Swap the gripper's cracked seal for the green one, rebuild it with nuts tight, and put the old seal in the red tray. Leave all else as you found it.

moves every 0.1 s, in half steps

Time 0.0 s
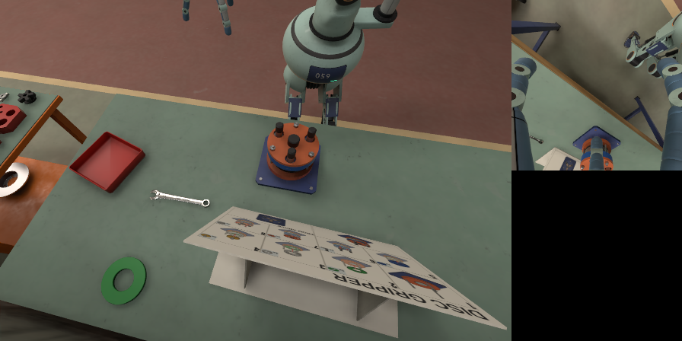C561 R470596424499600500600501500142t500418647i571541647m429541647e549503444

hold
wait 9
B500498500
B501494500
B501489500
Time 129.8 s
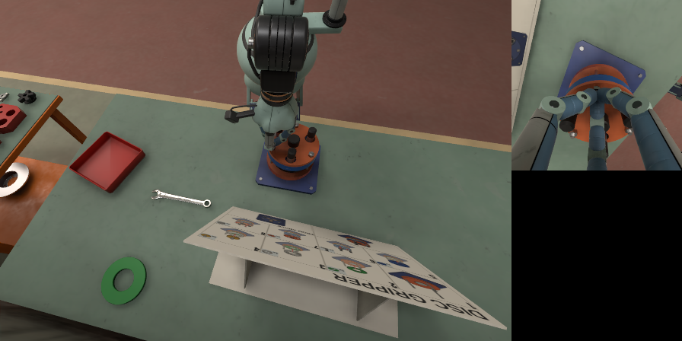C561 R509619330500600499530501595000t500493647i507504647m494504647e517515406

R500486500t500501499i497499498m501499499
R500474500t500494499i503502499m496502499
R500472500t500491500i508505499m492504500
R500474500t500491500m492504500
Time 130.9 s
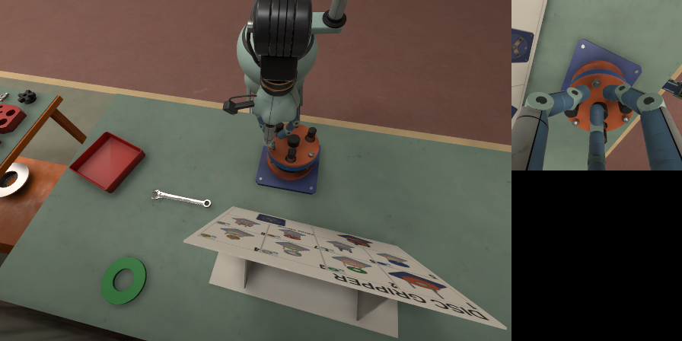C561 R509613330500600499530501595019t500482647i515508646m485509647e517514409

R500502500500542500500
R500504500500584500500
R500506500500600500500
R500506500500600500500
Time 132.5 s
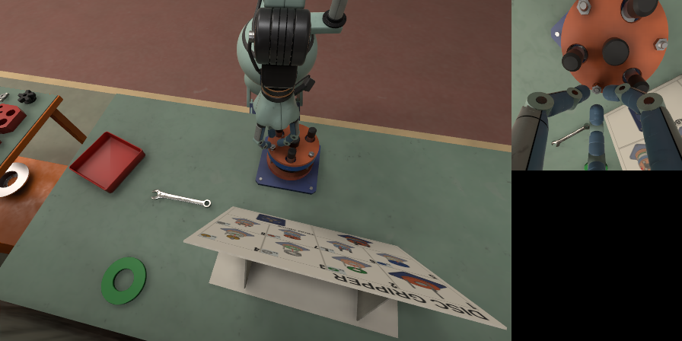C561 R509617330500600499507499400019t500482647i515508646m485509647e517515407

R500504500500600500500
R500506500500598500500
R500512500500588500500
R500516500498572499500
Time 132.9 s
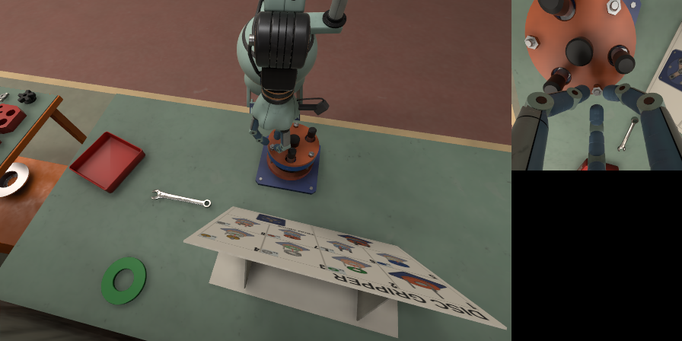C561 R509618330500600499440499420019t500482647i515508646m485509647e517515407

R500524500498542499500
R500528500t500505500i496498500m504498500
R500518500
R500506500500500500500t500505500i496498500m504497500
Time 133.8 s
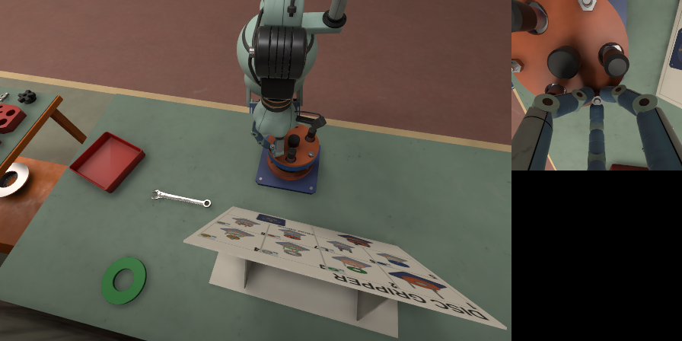C561 R509623330500600499428499431010t500487646i511506647m488507647e517516405

R500500500500414500500
R500500500500396500500
R500500500500392500500t500503499i496497498m505498498
R500500500500392500500i496496498m506499498
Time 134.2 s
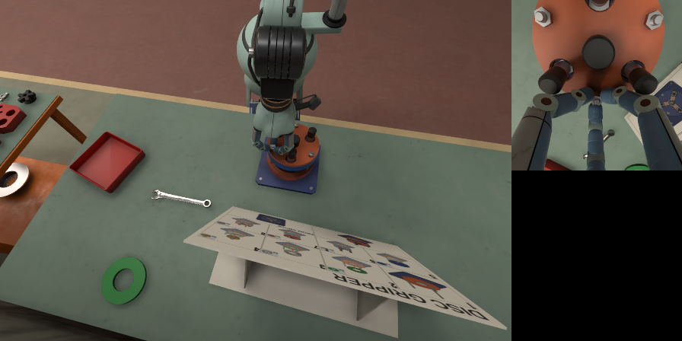C561 R509623330500600499481499402010t500487646i510508646m488505646e517516405

R500500500500392500500t500504498i497494498m507500498
R500500500500392500500i498492498m507502498
R502500501500392500500i498491497m508502497
R502500501499390502500m506499497
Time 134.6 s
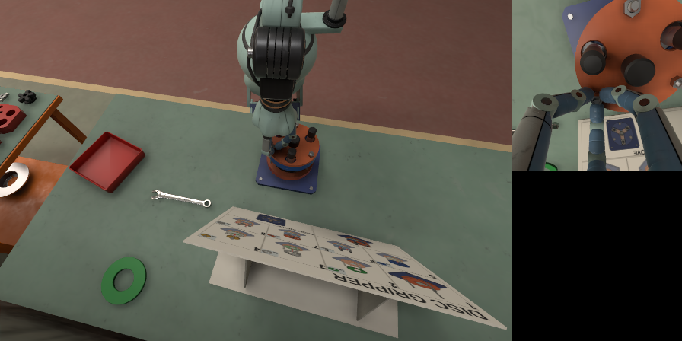C561 R509623330501600499558499419010t500487646i511506646m489507646e517516405

R500500500499392502500i496496497m506498497
R500500500500392500500
R500500500500394500500
R500500500500392500500i496498498
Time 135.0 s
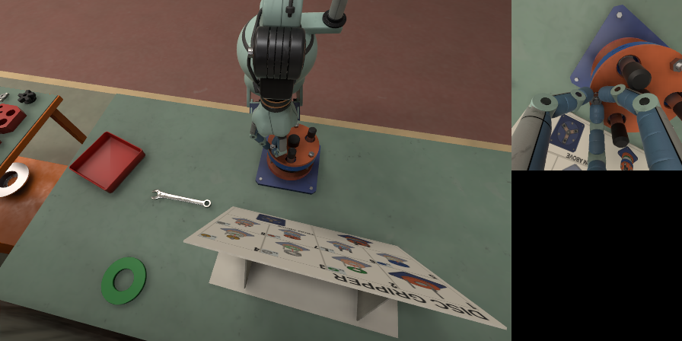C561 R509623330500600499600500496010t500487646i511505645m489507646e517516405

R500500500500392500500
R500500500500390500500
R502500501499392502500
R502500501499390502500i498493498m507501498
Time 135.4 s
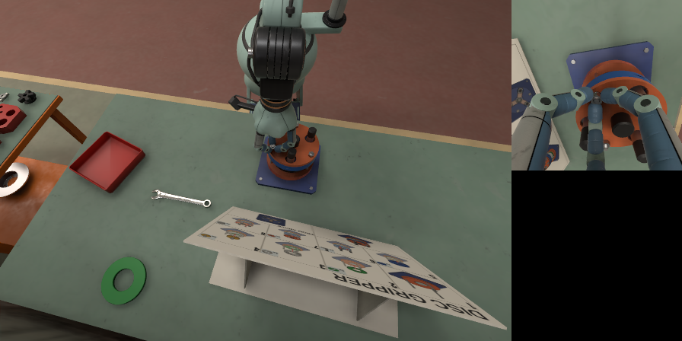C561 R509623330500600499571501570011t500486646i510508646m488505646e517516405

R500500500500398500500
R498500499500436500500m503499499
hold
Ri496496498m504498498
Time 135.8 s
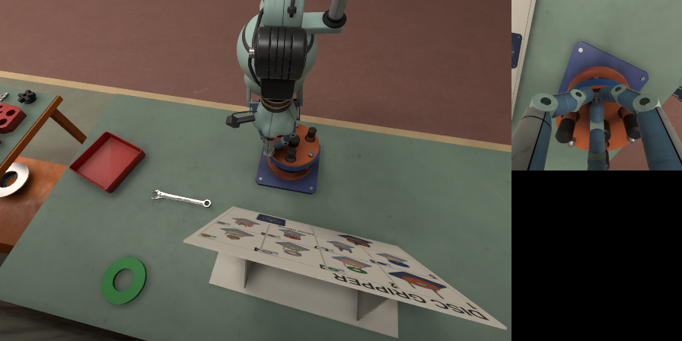C561 R509623330500600499530501595010t500487646i512505646m489506646e517516405

hold
hold
R500496500
R500490500
R500486500
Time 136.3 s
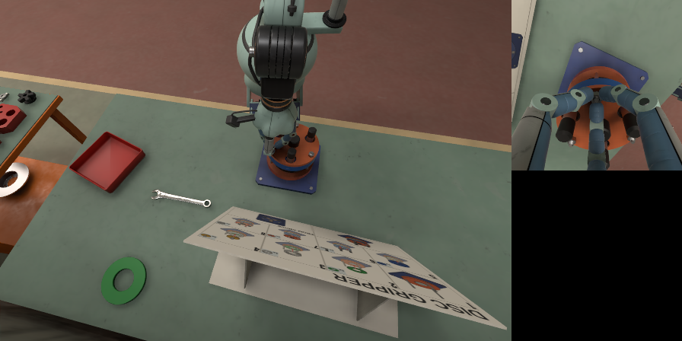C561 R509623330500600499530501595010t500487646i512505646m489506646e517516405

R500484500i495497497
R500488500i496500498m503498498
R500490500t500500501i498502500m500499500
R500494500t500500502i499501502m500499502
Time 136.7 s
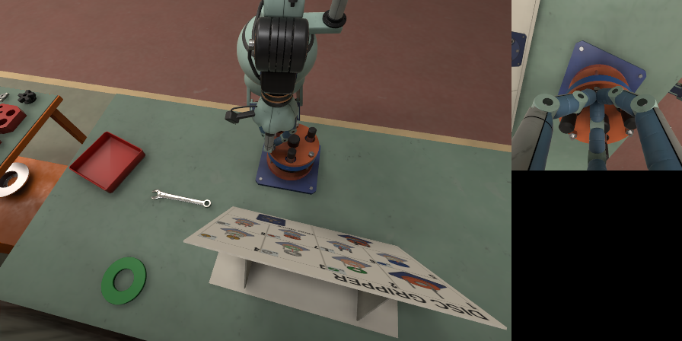C561 R509620330500600499530501595002t500491644i508504644m493505644e517515406

Rt500501502
Rt500502502i499499502m501499502
Rt500504501i497498501m503498501
Rt500505500i496498500m504498500
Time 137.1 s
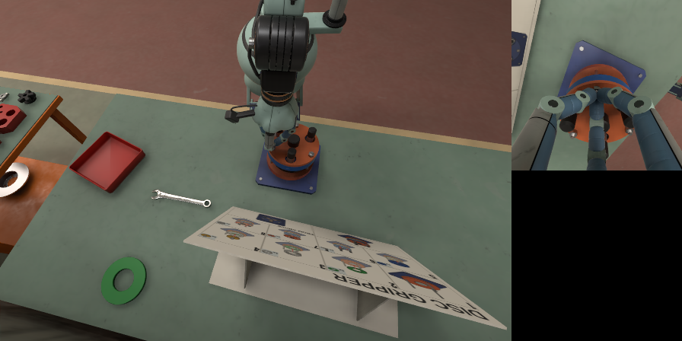C561 R509619330500600499530501595001t500492647i508504647m492504647e517515406

Rt500505497i495497497m505497497
R500498500t500506497i494497496m506496496
R500488500t500502498i497498497m503498497
R500474500t500495499i503502499m497502499
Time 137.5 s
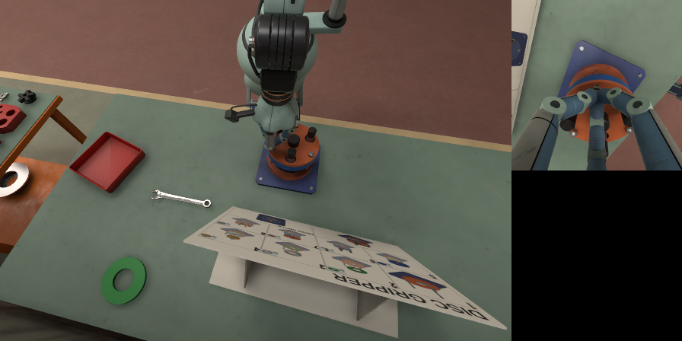C561 R509618330500600499530501595000t500493647i507504647m493504647e517515407

R500470500t500490500i508504500m492504500
R500474500t500491500i508505500m492505500
R500484500
Rm497502500
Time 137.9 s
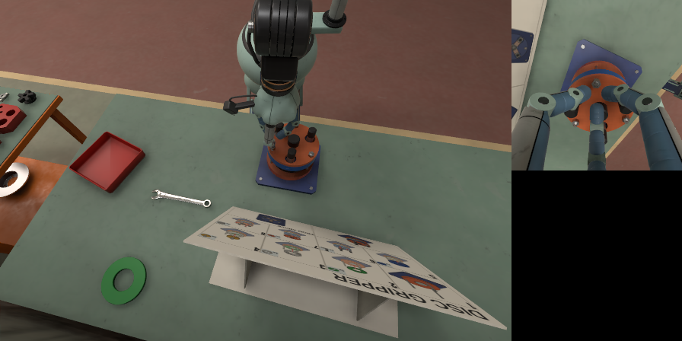C561 R509613330500600499530501595017t500483647i514508646m486508646e517514409

hold
hold
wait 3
R500502500500542500500
R500504500500584500500
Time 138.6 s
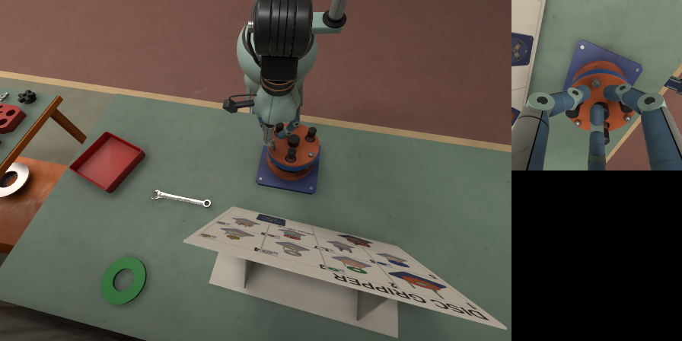C561 R509613330500600499542501591019t500483647i515509647m485509646e517514409

R500506500500598500500
R500506500500600500500
R500504500500600500500
R500504500500600500500
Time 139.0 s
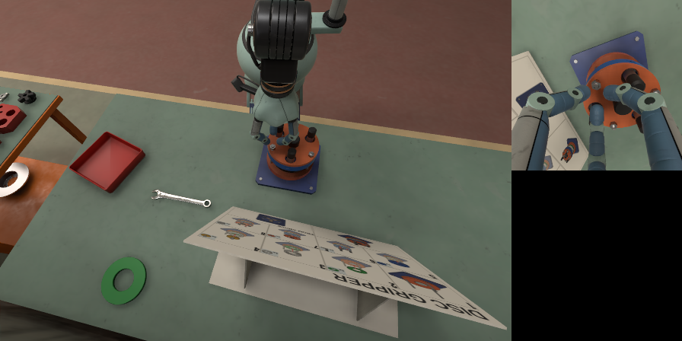C561 R509614330500600499592500538019t500483647i515509647m485509646e517514408

R500504500500600500500
R500504500500600500500
R500504500500600500500
R500506500500600500500
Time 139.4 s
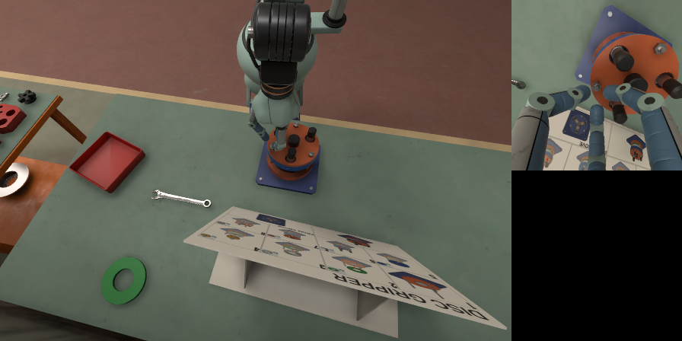C561 R509615330500600499594500465019t500483647i515509647m485509646e517514408

R500506500500602500500
R500504500500600500500
R500504500500600500500
R500506500500600500500
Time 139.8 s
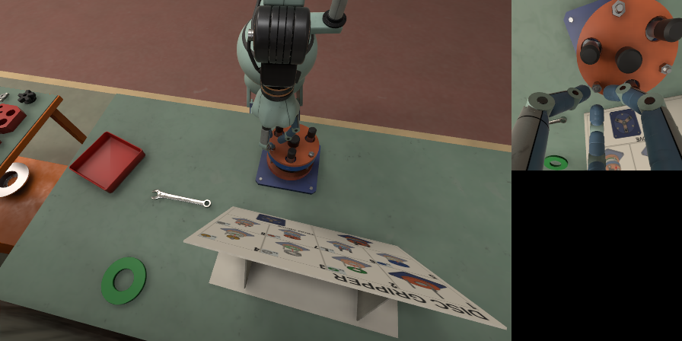C561 R509616330500600499544499410019t500483647i515509647m485509646e517514407

R500506500500600500500
R500504500500600500500
R500504500500600500500
R500506500500598500500
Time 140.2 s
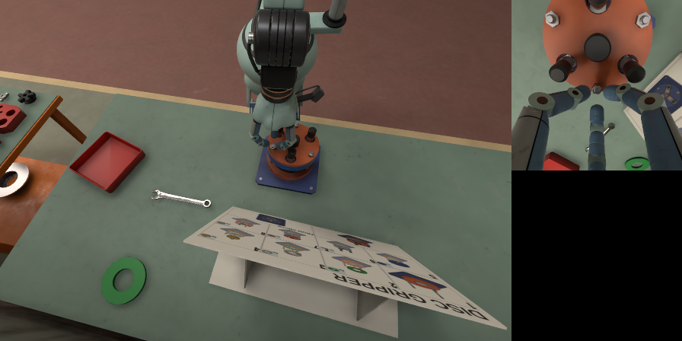C561 R509617330500600499470499404019t500483647i515509647m485509646e517515407

R500512500500588500500
R500516500500572500500
R500524500500542500500
R500528500t500506500i496497500m504498500
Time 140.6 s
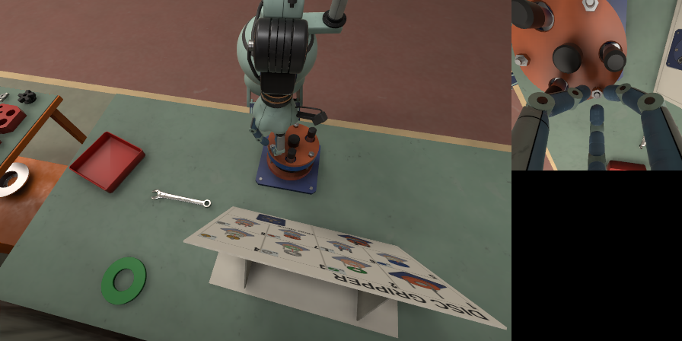C561 R509621330500600500427500432019t500483647i515509647m485509646e517516405

R500518500
Rt500506500i496497500m504497500
Rt500500499i498499500m504497500
R500502500t500504498i496498498m504497498
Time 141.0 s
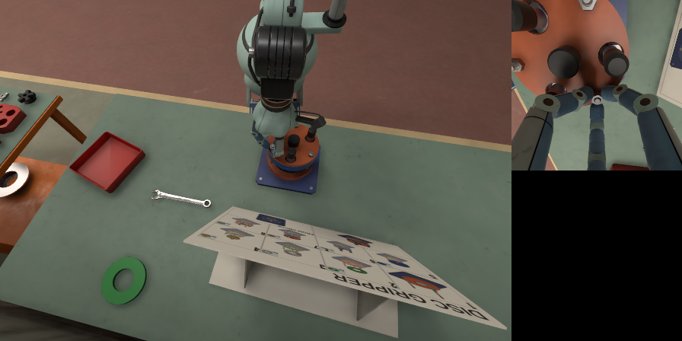C561 R509623330500600499426500432012t500487647i513507647m488507647e517516405

Rt500506497i493496496m506496496
R500502500500492500500
R500500500498456499500
R500500500498416499500
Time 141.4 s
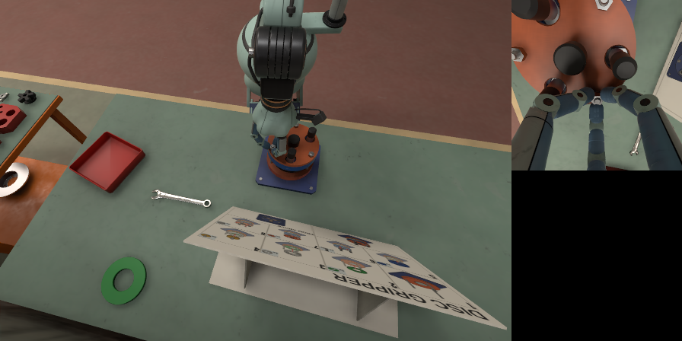C561 R509623330500600499444499417010t500488646i511507646m488506646e517516405

R500500500500396500500
R500500500500392500500m506499497
R500500500500390500500
R500500500500392500500i498493498m508501498
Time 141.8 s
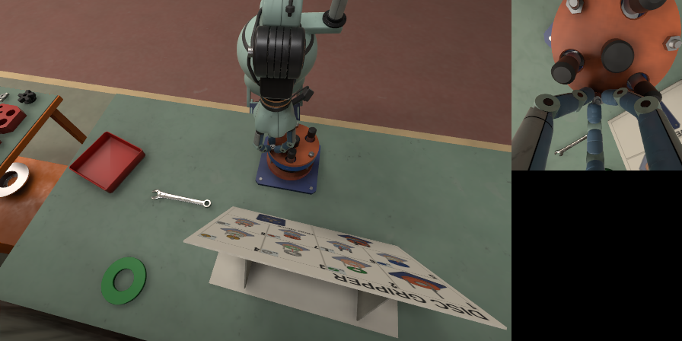C561 R509623330500600499521499402010t500488647i509510646m487503646e517516405

R501500498500392500500i499490497m508503498
R501500498500392500500
R503500499499392502500
R500500500499392502500i495497498m507498497
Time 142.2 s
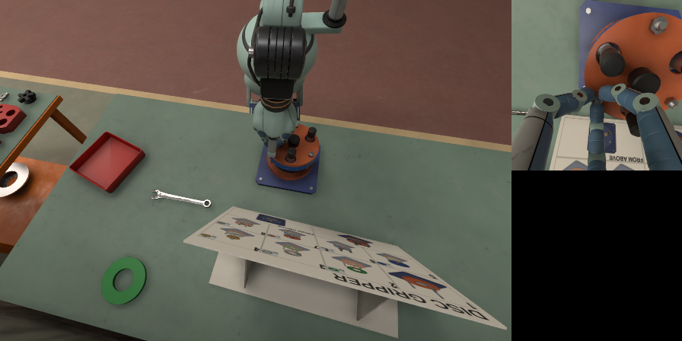C561 R509623330500600499585500448010t500488647i512503646m488507647e517516405

R500500500500390500500
R503500499500390500500i495501498
R503500499500392500500
R502500501500392500500
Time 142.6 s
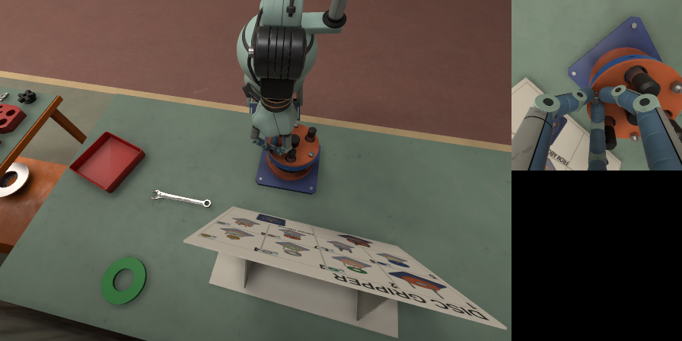C561 R509623330500600499596500527009t500488647i511506646m489507646e517516405

R502502501500390500500
R502502501500392500500i497496498
R502502501500392500500
R499500502500400500500i497493498m507500497
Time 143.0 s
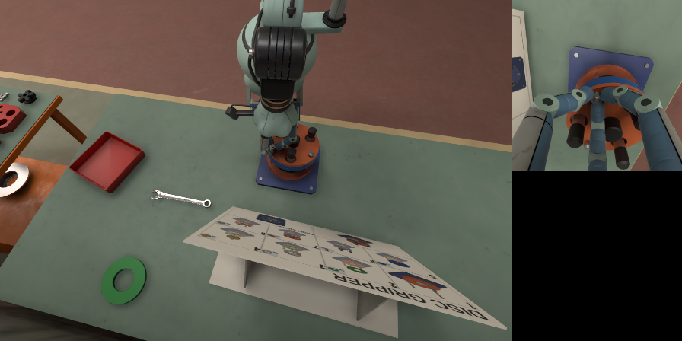C561 R509623329500600499547501588010t500486647i511507646m490507646e517516405

R499500502500436500500
Ri495497498m505496497
R504500501500496500500
hold
Ri496498498
R504496501
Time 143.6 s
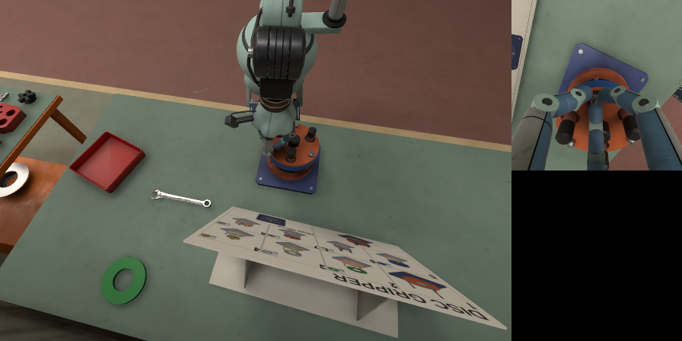C561 R509623330499600499530501595011t500485648i510506646m487506647e517516405

R504490501
R504486499
R502484501t500505498i496498498m505498498
R502488501i496498498
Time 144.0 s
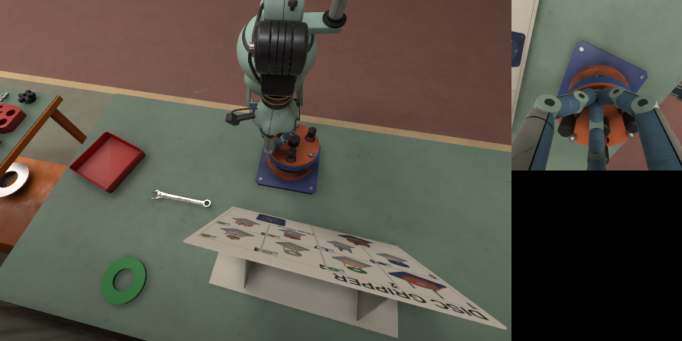C561 R509621330500600499530501595003t500491646i508505645m491504645e517516406

R500490500i499499500
R500492500t500502499m502499499
Rt500502501i500500502m501500502
Ri499499502
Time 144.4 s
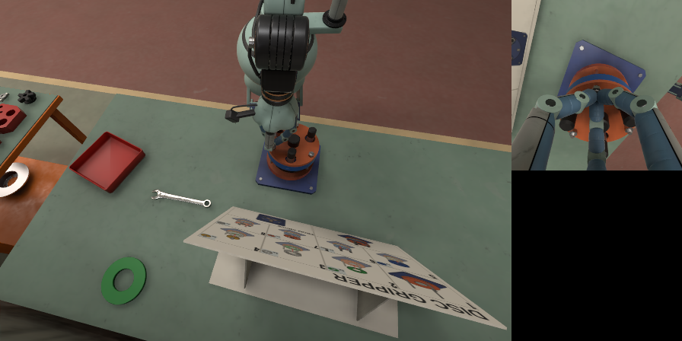C561 R509619330500600499530501595001t500492646i507505645m492504645e517515406

Rt500503501m501499501
Rt500504500i496498500m504498500
Rt500502499i498499499m501499499
Rt500505497i494496497m505497497
R500498500m505497497
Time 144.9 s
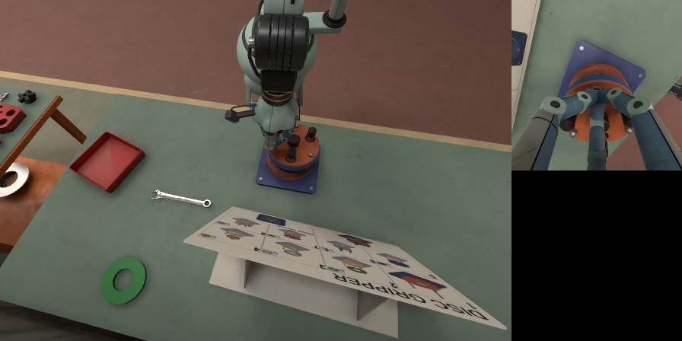C561 R509619330500600499530501595000t500493647i507504647m493504647e517515406

R500486500t500501499i498498498m502499499
R500474500t500494500i504502500m496502500
R500472500t500490500i508504500m492504500
R500476500t500491500i508504500
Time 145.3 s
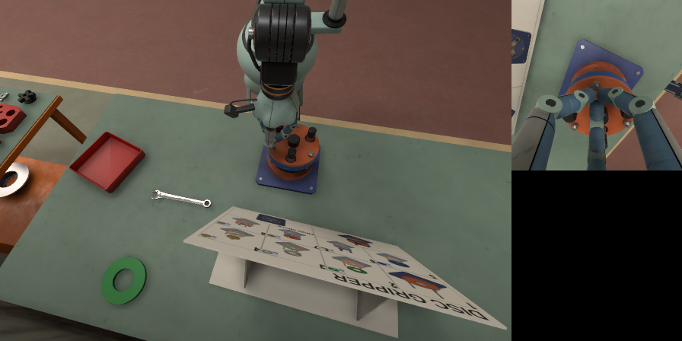C561 R509615330500600499530501595007t500488647i509506647m490506646e517514408

R500486500
Ri503502500
Rm499501500
R500500500
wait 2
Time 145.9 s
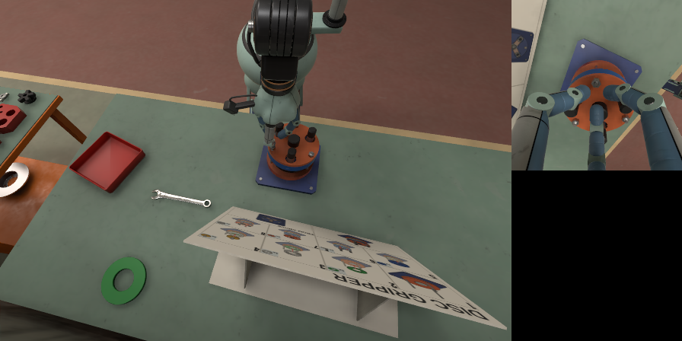C561 R509613330500600499530501595019t500483647i515509647m485509646e517514409

hold
hold
R500502500500542500500
R500504500500584500500
R500506500500598500500
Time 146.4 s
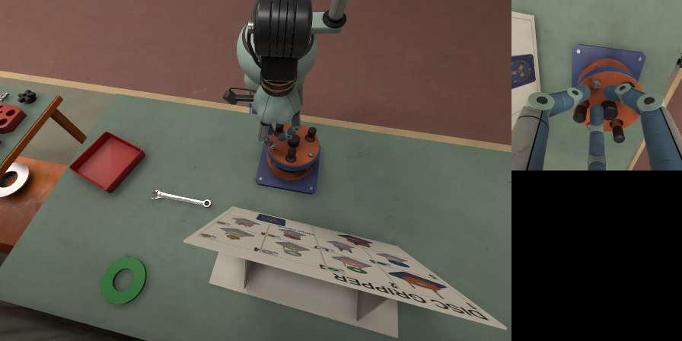C561 R509614330500600499565501576019t500483647i515509647m485509646e517514409

R500504500500600500500
R500504500500600500500
R500504500500600500500
R500506500500600500500
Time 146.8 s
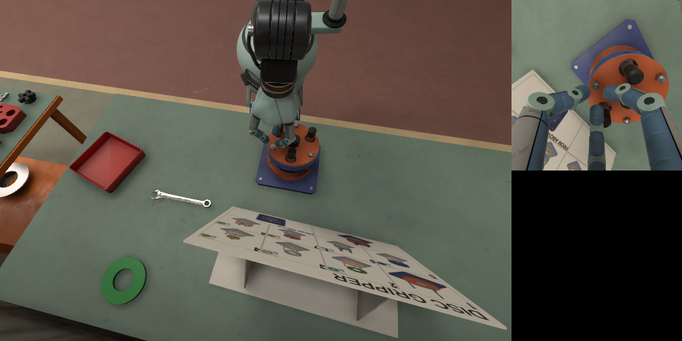C561 R509614330500600499599500511019t500483647i515509647m485509646e517514408

R500506500500600500500
R500504500500600500500
R500504500500600500500
R500506500500600500500
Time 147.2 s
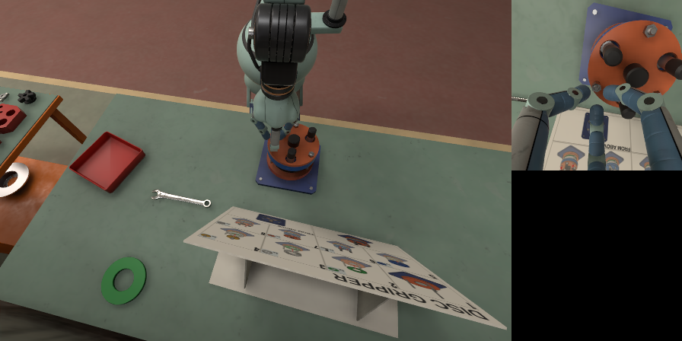C561 R509616330500600499580500440019t500483647i515509647m485509646e517514408

R500506500500600500500
R500504500500600500500
R500504500500600500500
R500504500500600500500
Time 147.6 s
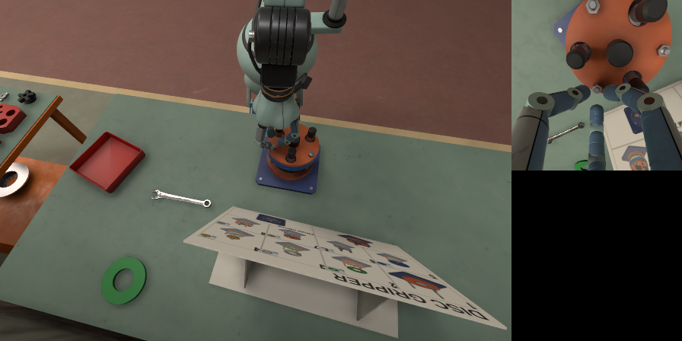C561 R509617330500600499517499401019t500483647i515509647m485509646e517514407

R500506500500600500500
R500506500498600499500
R500506500498598499500
R500510500501588498500
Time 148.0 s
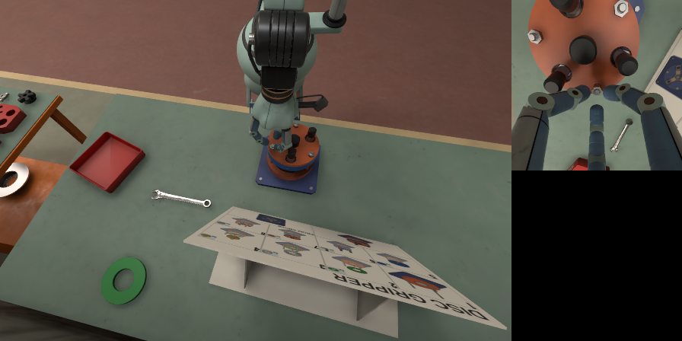C561 R509618330500600499453499412019t500483647i515509647m485509646e517515407

R500516500501572498500
R500524500500542500500
R500526500500514500500t500506500i496497500m504498500
R500518500
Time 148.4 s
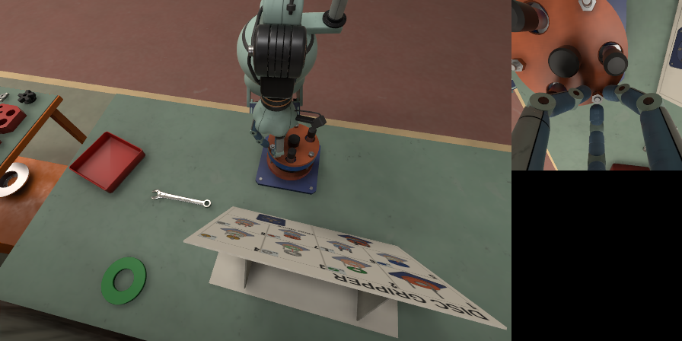C561 R509623330500600499426500433015t500485647i514508647m486508647e517516405

Rt500506500i496497500m504498500
Rt500501500i499500500m501500500
Rt500504497i495497497m505497497
Rt500505497i493496496m507496496
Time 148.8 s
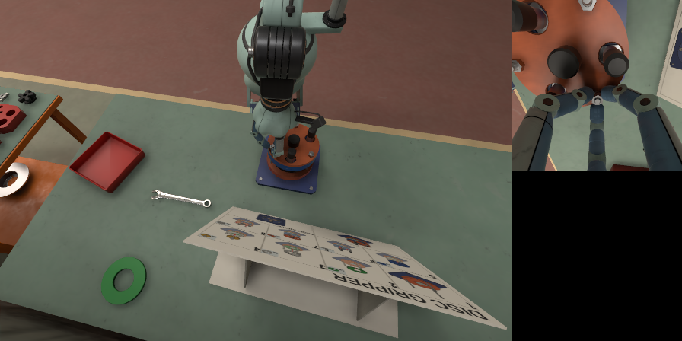C561 R509623330500600499426500432011t500487647i512507647m488507646e517516405

R500502500500492500500
R500500500500454500500m505496497
R500500500500414500500i494497497
R500500500500396500500
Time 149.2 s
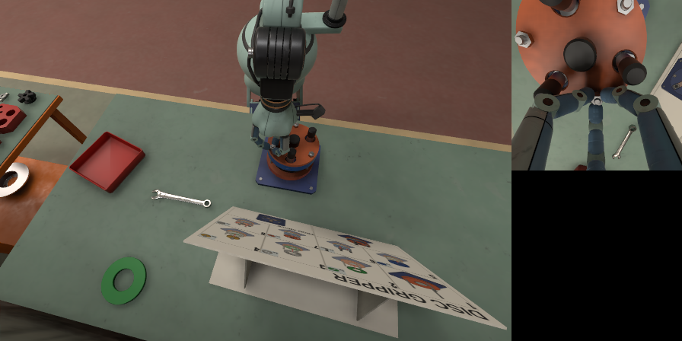C561 R509623330500600499461499408010t500488646i511508646m488505646e517516405

R500500500500392500500m506499497
R500500500500390500500
R500500500500392500500i498493498m507501498
R500500500498392499500i499490497m507503498
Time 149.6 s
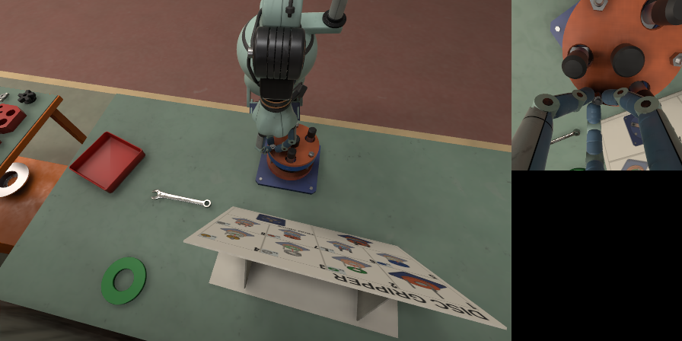C561 R509623330500600499540499408010t500488646i510509646m487503646e517516405

R501500498498392499500
R502500501499390502500
R500500500499392502500i495497498m506499498
R501500498500392500500
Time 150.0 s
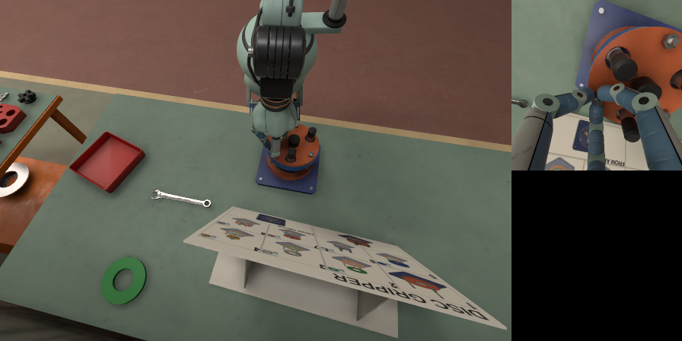C561 R509623330500600499594499466010t500488646i512503646m487507646e517516405

R503500499500390500500i495501499m508499497
R503500499500390500500
R502500501500390500500
R500502500500392500500i497497498m505497498
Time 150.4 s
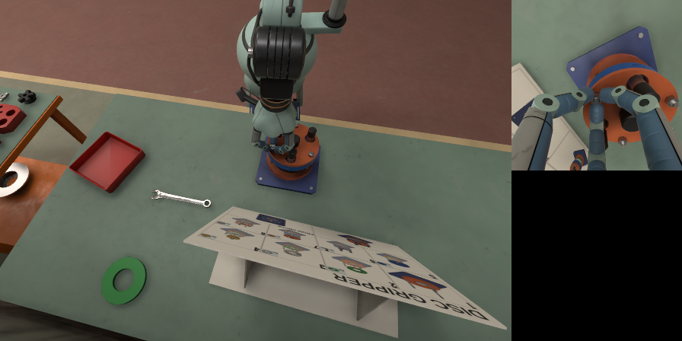C561 R509623330500600499593500537010t500487647i510507646m488507646e517516405

R502500501500392500500
R502500501500392500500
R502502501498400499500
R500502500498436499500
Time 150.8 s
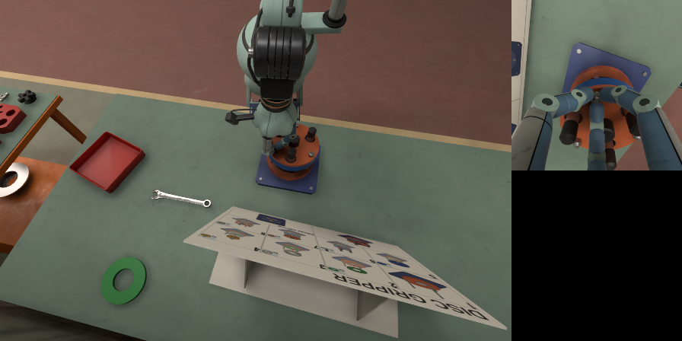C561 R509623330500600499534501594009t500487647i511507646m489506646e517516405

hold
Ri497495498m505500498
hold
R500500500
R500496500
R500490500
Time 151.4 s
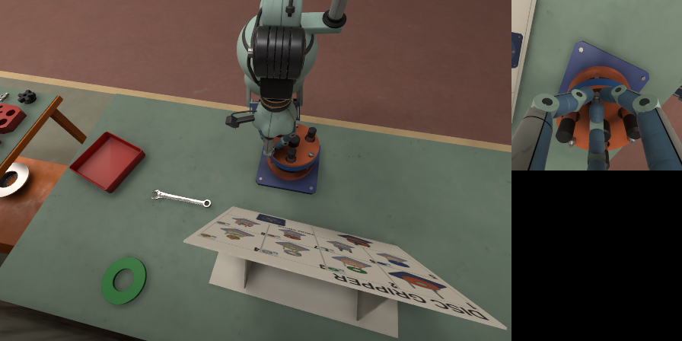C561 R509623330500600499530501595010t500487647i511506646m489506646e517516405

R502486501
R502484501
R500486500t500505498i496497498m503497498
R500490500i496501499
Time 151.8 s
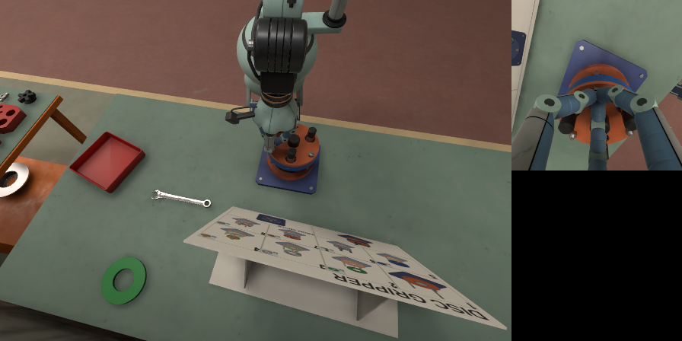C561 R509620330500600499530501595002t500491645i509503645m493506644e517515406

R500494500i496500498m501497499
Rt500501502i498501502m499499503
Rt500501502
Rt500503502m501499502
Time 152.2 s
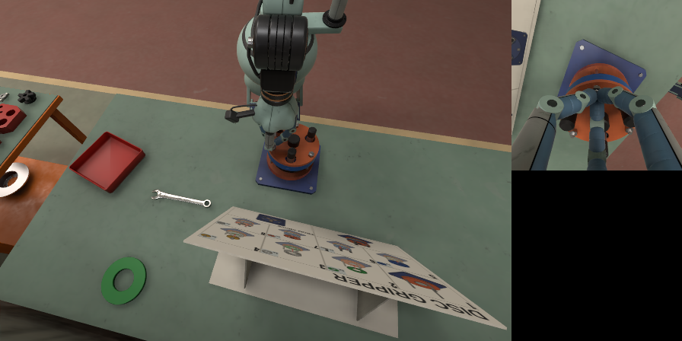C561 R509619330500600499530501595002t500492647i508504647m492505647e517515407

Rt500504500i495498500m504497500
Rt500504498i495497498m504497498
Rt500505497i493496497m506496497
R500498500t500506497
R500486500t500502498i497498497m502498497
